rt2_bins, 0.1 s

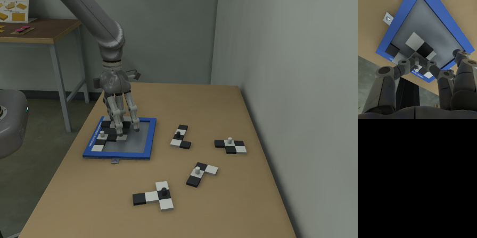R 433 90 73, -4 -5 -100, 29 -96 4, 7, tips 0 -18 175, 30 95 176, 0 13 177, -30 95 176. Base. Camera 343 -804 588, 29 81 -51, 94 -33 3

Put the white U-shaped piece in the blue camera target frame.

0 128 128 124 128 128 128 255 128 128 128 128 128 128 128 128 128 128 128 128 128 128 128
